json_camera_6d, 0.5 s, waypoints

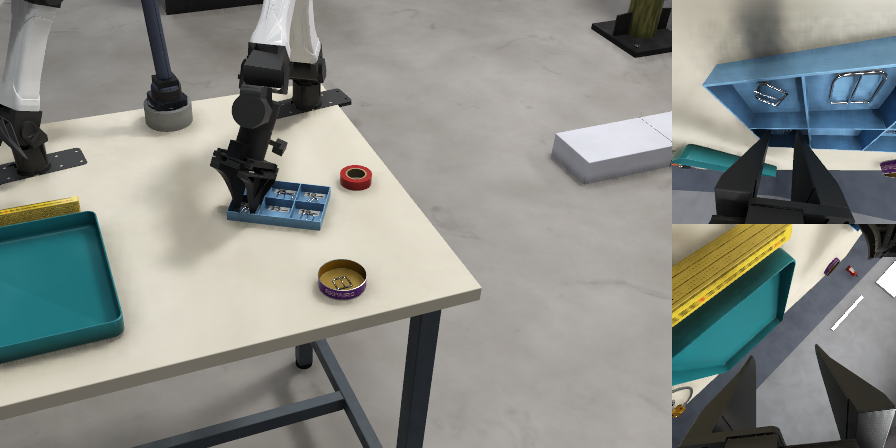R -549 -86 1394, 72 65 -22, 68 -73 5, 75. L -163 -34 1533, -30 94 14, 85 33 -41, 30. Camera 905, 3 -80 -60
{"right": {"position": [-0.549, -0.086, 1.394], "rotation": [0.130, 0.190, 0.973, 0.678, -0.734, 0.052], "gripper": 0.075}, "left": {"position": [-0.163, -0.034, 1.533], "rotation": [0.430, 0.008, 0.903, 0.850, 0.332, -0.408], "gripper": 0.030}}

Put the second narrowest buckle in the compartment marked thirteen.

{"right": {"position": [-0.549, -0.086, 1.394], "rotation": [0.130, 0.190, 0.973, 0.677, -0.734, 0.053], "gripper": 0.075}, "left": {"position": [-0.163, -0.034, 1.532], "rotation": [0.432, 0.014, 0.902, 0.848, 0.335, -0.411], "gripper": 0.015}}
